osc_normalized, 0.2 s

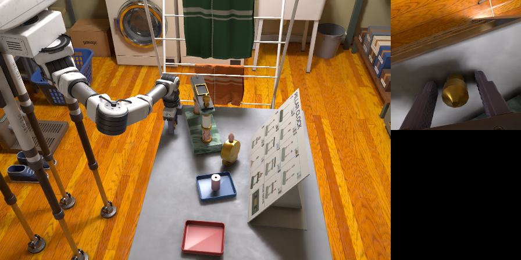R 604 160 13, 0 0 -100, -9 100 0, 50. Camera 1057 -924 1005, -23 72 -66, 96 29 -2

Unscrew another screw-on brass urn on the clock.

[0.000, 0.000, 0.095, 0.000, 0.000, 0.000, 0.09]
